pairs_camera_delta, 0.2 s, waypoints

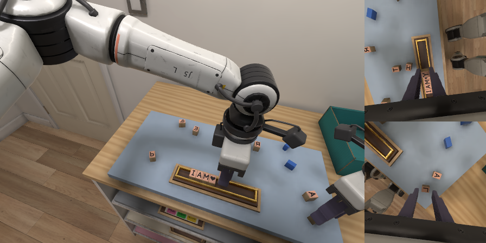R 327 210 405, 0 71 70, 96 -20 20, 38. L 107 136 452, 0 71 70, -32 67 -67, 23. Base. Camera 512, 0 -71 -71

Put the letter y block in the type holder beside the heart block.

R: position x=+0 y=+0 z=+0 | L: position x=+0 y=+10 z=+10 rotation rx=+0.0 ry=+0.0 rz=+0.1 grip=-9 | base forward=+0 left=+0 turn_left=+0.0
